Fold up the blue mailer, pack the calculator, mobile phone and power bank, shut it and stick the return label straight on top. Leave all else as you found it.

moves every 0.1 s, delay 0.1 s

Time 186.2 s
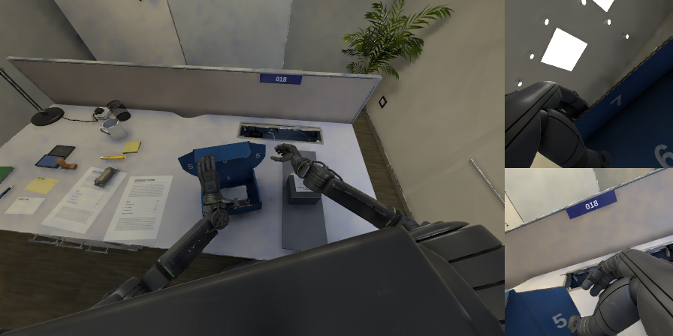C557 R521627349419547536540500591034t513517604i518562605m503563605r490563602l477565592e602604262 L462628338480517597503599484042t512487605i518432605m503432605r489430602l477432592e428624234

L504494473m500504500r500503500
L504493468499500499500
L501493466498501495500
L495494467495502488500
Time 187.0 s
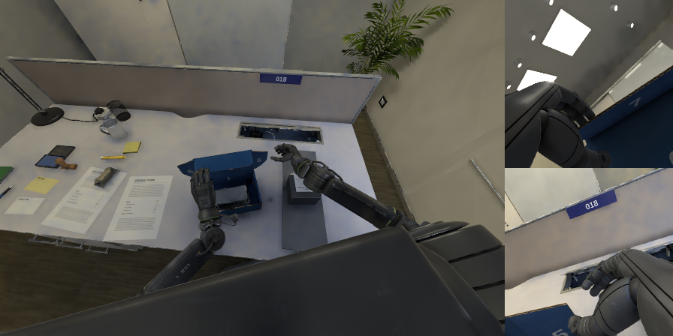C557 R521627349419547536540500591034t513517604i518562605m503563605r490563602l477565592e602604262 L459625321488529595521594474040t512487605i518435606m503435605r489434602l477432592e420622215

L468501483490504479500
L468501484490504479500m500501500
L468501484490504478500m500499500
L467501485490503478500m500498500
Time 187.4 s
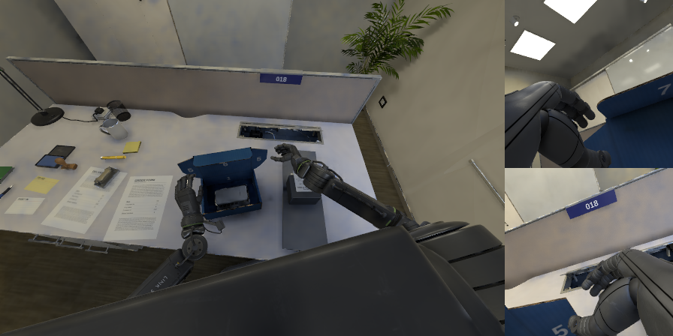C557 R521627349419547536540500591034t513517604i518562605m503563605r490563602l477565592e602604262 L449626315502541591541583462039t512487605i518434605m503436605r489434602l477432592e411616207

L467501485490503479500
L467501485491503479500
L467501487491504479500
L467501490490504479500
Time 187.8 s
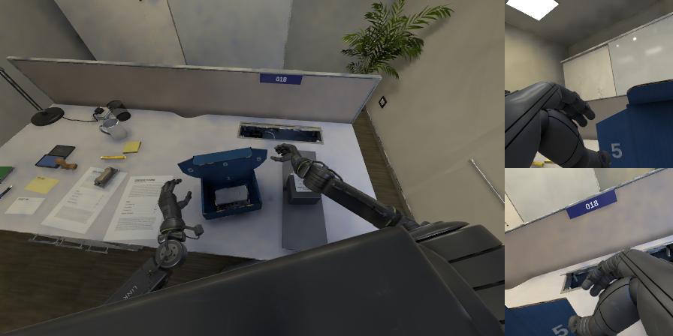C557 R521627350419547536540500591034t513517604i518562605m503563605r490563602l477565592e602604262 L439627311517549586558565451040t512487605i518434605m503434605r489434602l477432592e400608201

L469501500490504479500
L473501511490504479500t500499500m500501500l500501500
L479501521490504479500t500498500i500501500r500503500l500503500
L485500528490503479500t501492499i500504500m500502500l500503500
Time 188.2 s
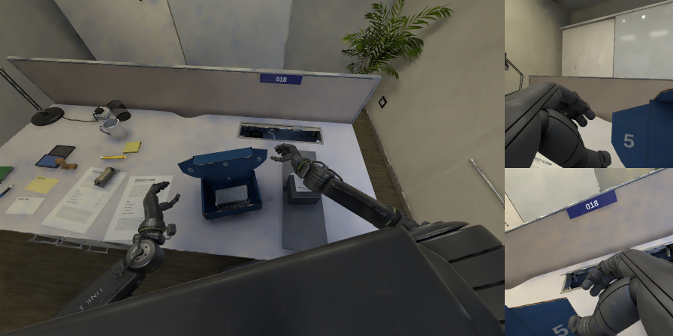C557 R521627350419547536540500591034t513517604i518562605m503563605r490563602l477565592e603604262 L430628311534552578568544442040t512487605i518434605m503435605r489434602l477432592e391599202

L490499532490503479500t500498500i500503500m500502500
L493499533490504479500t500494499i500503500m500502500
L494499533490504479500t500502500i500501500
L494499533490504479500
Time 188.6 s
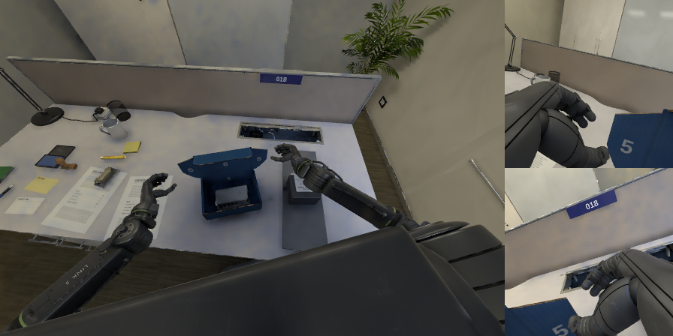C557 R521627349419547536541500591034t513517604i518562605m503563605r490563602l477565592e603604262 L427628322549551571573519435032t513481604i518438605m503437605r489437602l477435592e387597212

L495498526492503483500
L496498516495502490500
hold
hold
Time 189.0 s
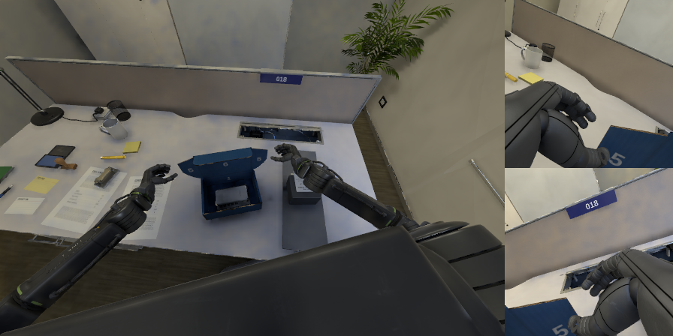C557 R521627349419547536541500591034t513517604i518562605m503563605r490563602l477565592e603604262 L426628329560547565573501432034t513484604i518438605m503437605r489437602l477435592e385595218

hold
hold
hold
hold
L501499499
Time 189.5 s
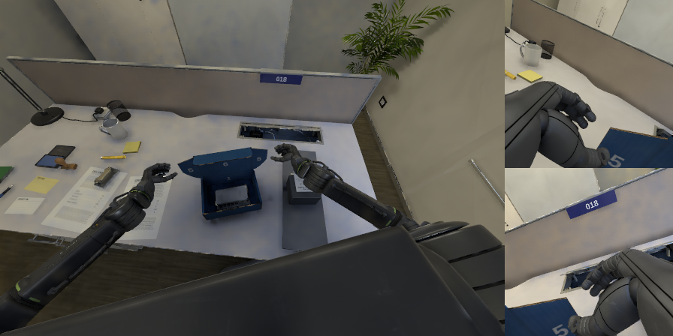C557 R521627349419547536540500591034t513517604i518562605m503563605r490563602l477565592e603604262 L426628330561547564573500431034t513484604i518438605m503437605r489437602l477435592e385595219

L502499499e499498502
Le499498502
hold
hold
L500500499
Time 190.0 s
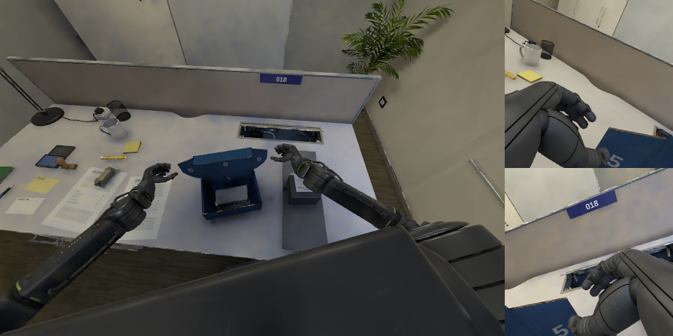C557 R521627349419547536540500591034t513517604i518562605m503563605r490563602l477565592e603604262 L426628330561547564573500431034t513484604i518438605m503437605r489437602l477435592e385595219

hold
R498501500 L502501501
R489506504 L508506507
R480511508500499500500t500503500i500497500m500497500r500497500l500498500 L515511514t500497500i500503500m500503500r500503500l500504500
R473515512t500504500i500495500m500495500r500495500l500496500 L520515520t500496500i500505500m500505500r500505500l500505500
R473516512t500504500 L520515521t500496500i500505500m500505500r500505500l500505500
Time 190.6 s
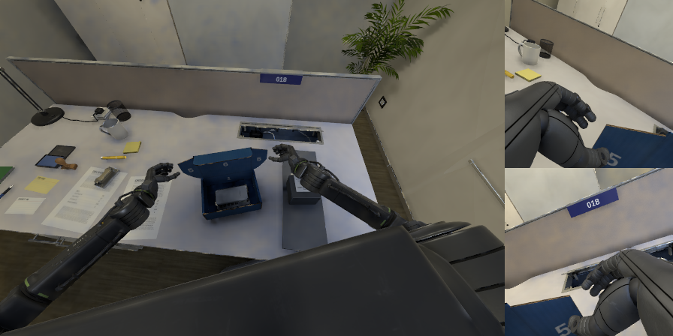C557 R517630351419547535540500592031t513518604i518561605m503562605r490562602l477564592e597608264 L429630333561547565573500432031t513483604i518439605m503439605r489438602l477437592e388599223

R480511508500499500500t500504500i500495500m500495500r500495500l500496500 L515510515t500496500i500505500m500505500r500505500l500505500
Rt500503500i500495500m500495500r500495500l500496500 L508505507t500497500i500505500m500505500r500505500l500505500
R497501500t500503500i500495500m500495500r500495500l500495500 Lt500497500i500505500m500505500r500505500l500505500
Rt500503500i500495500m500495500r500495500l500495500 Lt500496500i500505500m500505500r500505500l500505500
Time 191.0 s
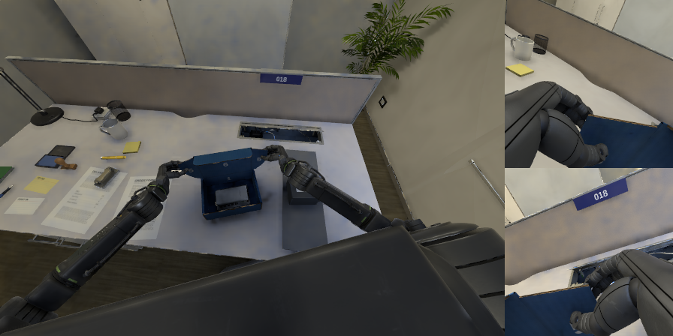C557 R511633354419547535539500592021t513522604i518555605m503555605r490556602l477559592e593611266 L433634337561547564573500431021t513478604i518445605m503445605r489444602l477443592e392603226

Rt500503500i500495500m500495500r500495500l500495500 Li500505500m500505500r500499500l500505500
Rt500503500i500495500m500495500r500495500l500495500 Lt500496500i500505500m500505500r500498500l500505500
Rt500504500i500495500m500495500r499500500l500495500 Lt500496500i500505500m500505500r500498500l500505500
Rt500504500i500495500m500495500r500501500l500495500 Lt499496500i500506500m500505500l500505500
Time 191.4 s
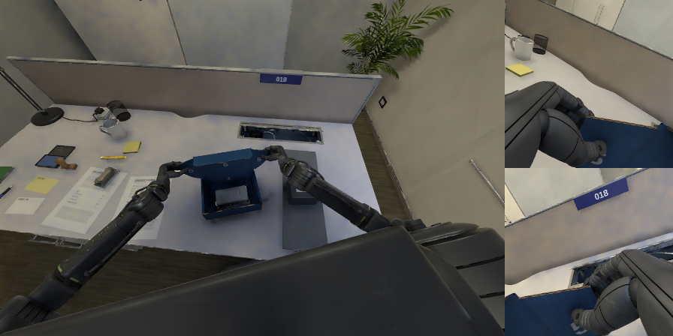C557 R511634354419547535539500592012t513525604i518549605m503549605r490551602l477552592e592611266 L433634338561547564573500431011t513475604i518451606m503451605r489444602l476449592e392603226

Rt500499500i500495500m500495500l500494500 Lt499496500i500506500m500505500l500505500
Ri500495500m500495500l500494500 Lt500495500m500502500l501505500
Rt500505499i500498499m500499499r500499499l500494500 Lt501496499i500503499m500502499r500501500l501506500
Rt501514496i499495497m500498498r500498499 Lt502487496i499507497m500502498r500502500
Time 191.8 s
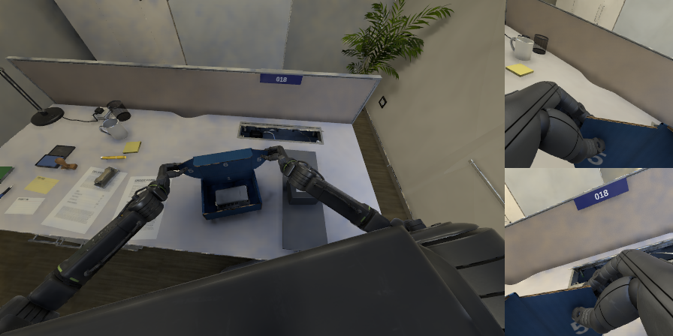C557 R511634354419547535539500592007t513525604i518544606m503545606r490552602l477546592e592611266 L433634338561547564573500431006t512473605i518455606m503455606r489444602l477455592e392603226

Rt501517495i499493496m500498498 Lt503480492i499511495m500504497r500503499
Lt503479491m500506497
Rt502515495i500494498m501494498r500499500l500498500 Lt502479491i499509496m501507497r500503499l500502500
Rt502517494i500493497m501493497r500498500 Lt502480492
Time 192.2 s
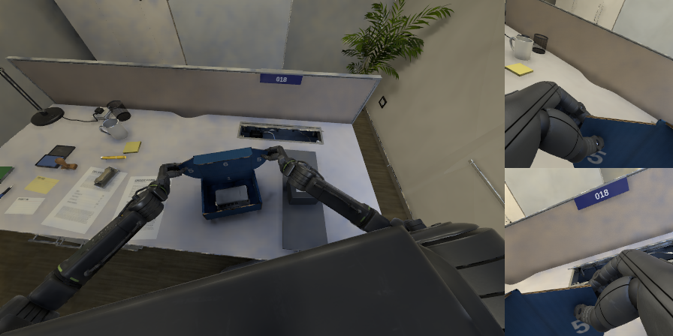C557 R511634354419547534539500592001t513530604i517542604m503545605r490551602l477543592e592611266 L433634338561547564573500431000t513469604i519459605m503455605r489447601l477459592e392603227

R501499498500502500500t502518493i499492496m501492496r500498499 L500499498500498501500t502481492
R500499491500508500500r500498499 L503499491500492501500
R500499483500515500500t502519492r500498499l500499500e479521471 L507500484500485500500e518518487
R498500476501521500500i500492497e467528461 L512500479500479500500e527526485
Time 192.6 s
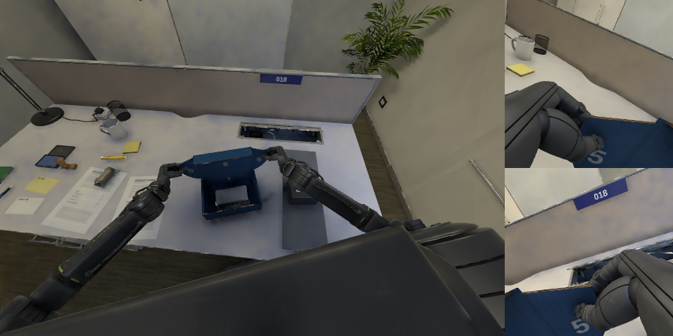C557 R511634352420547538543500590000t513530604i516541604m504544605r490551601l477541592e590614262 L434634336558547567576500434000t513469604i518459605m504455605r489448601l477460592e394605224

R495500474501524501500t503518493 L515499478500476500500
R491500473500523501500 L520499479501477500500
R487500473500521501500i500491496m499491496 L524500480501479500500
R483501472500517501500 L528502482501483500500t504484494m500509496r501502499
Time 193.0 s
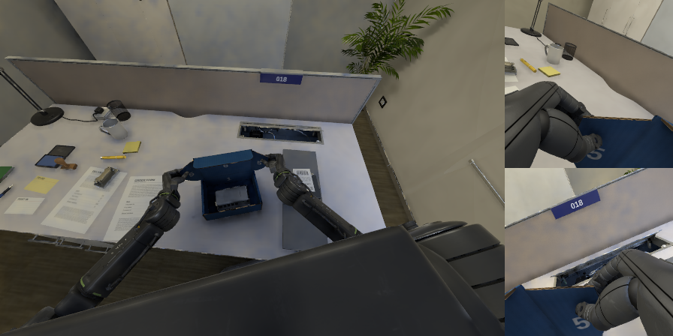C557 R510634345432547556564500577000t512533603i517543605m504545605r490550601l477540592e576622249 L438634330539547579589500455000t512467603i519457605m504454606r489448601l477460592e405615220

R479503473500513500500 L531503483500487499500t504485494i498512495r501501500
R478506473500508500500e470506477 L531506484e531515495
R480508476m501495497 L529508485t502484493m499505497e523510495
R486507482 L522507489500499500500e514506496
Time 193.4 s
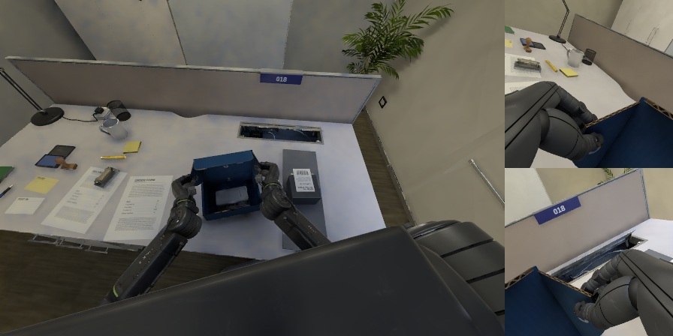C557 R504635337441547566574499567000t514532604i519543605m502542604r490549601l477540592e565625240 L446635325528547584595500469000t515468604i521456606m504458605r490449601l477460592e417620218

hold
Rt499516493i498488495
Lt498484493m501504498
Rt498515494
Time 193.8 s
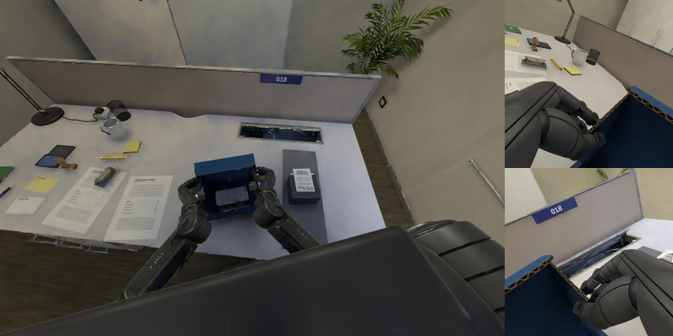C557 R503636334443547567576499565000t515532603i519546606m502544604r490549601l477540592e564625238 L449636323525547585596501471000t516468604i522453607m503456605r490449601l477460592e419621217

Li494517492
R497505493t497512495i498488495r500501501 L507505496t497487495i494515494m500504499
R498513485t497510496i498489496 L510512488t496489496m500503499
R499522478t497509497i498490497m501495498 L511521481t496491496i496514494
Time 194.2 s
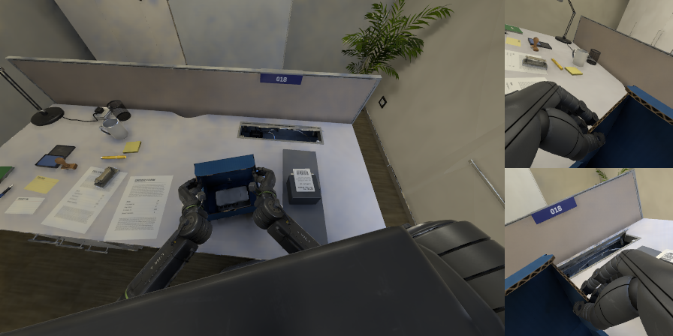C557 R503637333443547567576499565001t514532603i518546606m502544605r490549602l477540592e564625237 L449637322525547585596501471001t514467604i516453607m503455605r490449601l477460592e419621216

R500528476499499501500t497508497i499491497 L510528477500501499500t498492497i501512495
R502532478499500501500t498508498r500499500 L506532478499500499500t500493498i502512496
R504533482499501501500m501496498 L504532481499499499500r499499500e503499486
R504528488499501500500t500508498 L502527486t500493498m501503499
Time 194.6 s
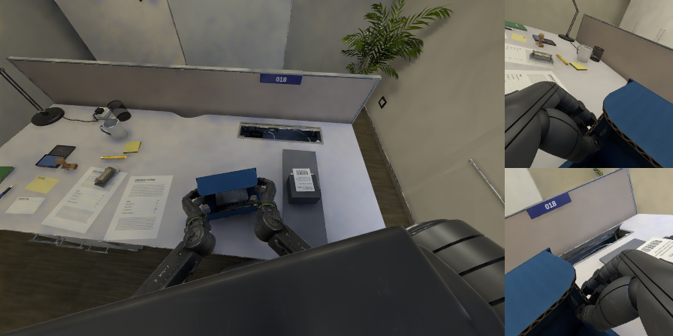C557 R504646326443546568577499564003t511530604i518547606m503544605r490549602l477540592e565623230 L451646315524546585596501472003t513469604i519452607m503455605r490449601l477460592e421621211

R502518493 L502518492499500500500
Rt503508498m501496498 L502509497
Ri499491497 Lt501493498
hold
